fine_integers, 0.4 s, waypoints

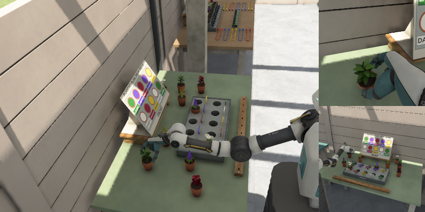R 770 -134 41, 31 53 -79, 86 -51 0, 67, tips 15 6 124, 24 88 126, 6 88 125, -10 40 66, -21 39 60. Base. Camera 340 812 1161, 26 -75 -61, -96 -26 -9
76992,-13402,4061,-23435,-13425,-8020,6738,1471,563,12442,2410,8781,12554,597,8820,12549,-953,4028,6563,-2104,3891,5980,0,0,0

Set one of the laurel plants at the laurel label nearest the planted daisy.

77651,-12454,1790,-23460,-13415,-8057,4947,1471,1763,12442,2410,7681,12554,597,7619,12549,-959,4028,6515,-2083,3883,5983,-14,22,3
